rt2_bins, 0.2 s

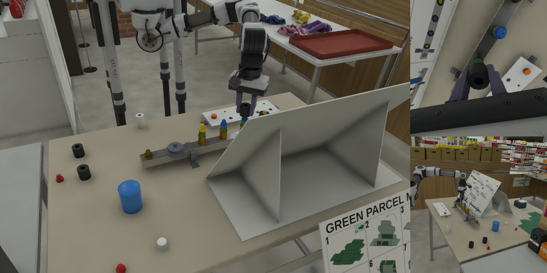R 727 174 992, 0 0 -100, -72 -69 0, 32. Base. Camera 1413 -265 1482, -73 32 -60, 39 92 2

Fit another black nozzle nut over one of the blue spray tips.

0 128 127 124 128 128 128 199 128 128 128
